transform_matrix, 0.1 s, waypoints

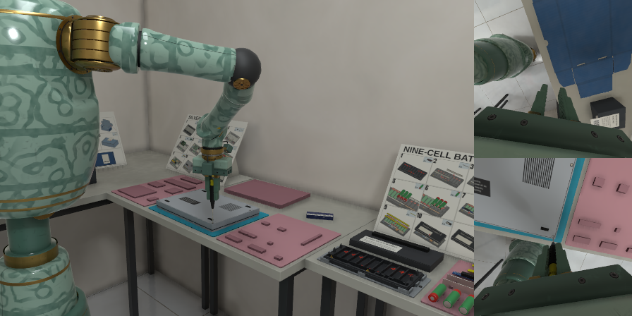R 392 -317 119, 2 0 -100, 11 -99 0, 12. L 264 387 199, 1 0 -100, 76 64 1, 22. Base. Camera -633 -884 506, 88 42 -22, 43 -90 1
right matrix: 0.993 0.113 0.023 0.392 0.113 -0.994 0.002 -0.317 0.023 0.001 -1.000 0.119; gripper: 0.012
left matrix: -0.645 0.764 0.007 0.264 0.764 0.645 0.001 0.387 -0.004 0.006 -1.000 0.199; gripper: 0.022
base: 0.000 0.000 0.000

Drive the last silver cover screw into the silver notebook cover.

right matrix: 0.981 -0.194 0.025 0.391 -0.194 -0.981 -0.001 -0.318 0.025 -0.003 -1.000 0.118; gripper: 0.000
left matrix: -0.645 0.764 0.004 0.264 0.764 0.645 0.001 0.386 -0.002 0.004 -1.000 0.199
